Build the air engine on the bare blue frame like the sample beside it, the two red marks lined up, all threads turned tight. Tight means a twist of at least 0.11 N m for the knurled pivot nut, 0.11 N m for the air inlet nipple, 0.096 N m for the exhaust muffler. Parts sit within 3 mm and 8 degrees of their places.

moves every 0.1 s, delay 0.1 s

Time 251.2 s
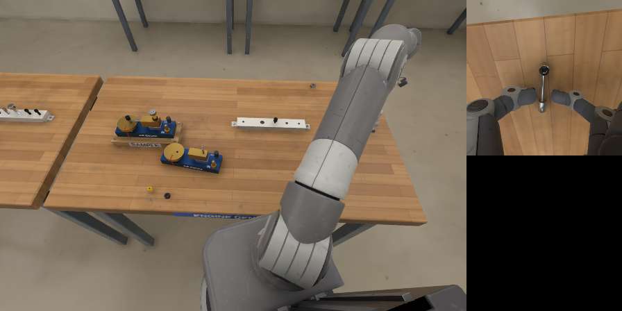C557 R635676422500600500482500402019t500478658i530625657m500520660r470625657e574575352

R500509500t500505500m500495500
R500504500500499500500t500504500m500495500
R500501500500498500500t500503500m500495500
R500500500500500499500t500503500m500495500
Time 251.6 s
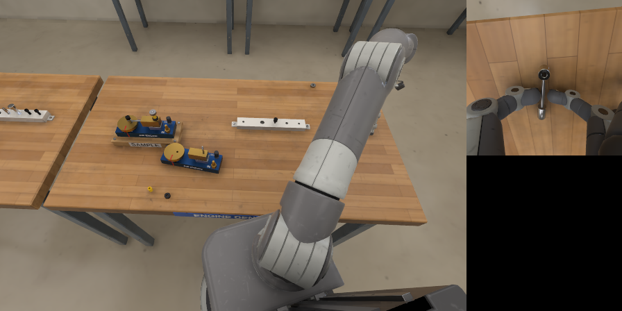C557 R635679422500600500483500401007t500483658i530625657m500513660r470625657e574576353

Rt500504500m500495500
R500500500500501500500t500504500m500495500
Rt500500499m500498499
R500501500t500503497i500495504m500493495r500497503
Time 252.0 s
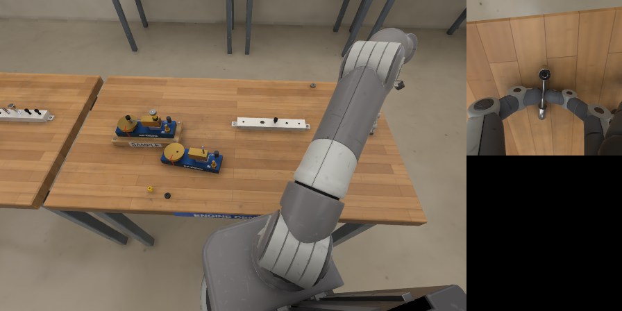C557 R635678422500600500482500402002t500485658i530625657m500510661r470625657e574576353

Rt500506495i500493506m500488492r500493506
Rt500508495i500493506m500487492r500491508
Rt500508496i500492506r500492506
R500498500i500492506r500492506
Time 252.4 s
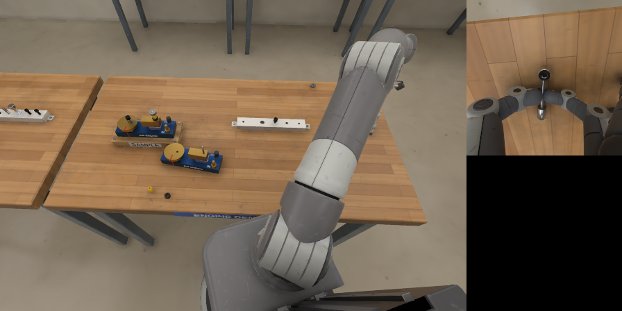C557 R635679422500600500482500402000t500485657i530619662m500508659r470619662e574576353

R500496500t500508496i500492506r500491507
R500495501i500492505m500488493r500493505
R500493501i500492505
R495490502501498500500i500492505r500497502
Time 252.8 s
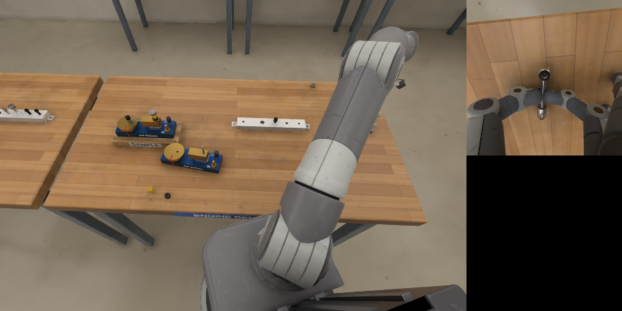C557 R635676422500600500482500402000t500486657i530608669m500508659r470609670e573575352

R486487504501495500500i500492505r500497502
R475486507500491500500i500492505r500496502
R467487509500487500500i500492504r500498501
R459488509500484500500r500498501
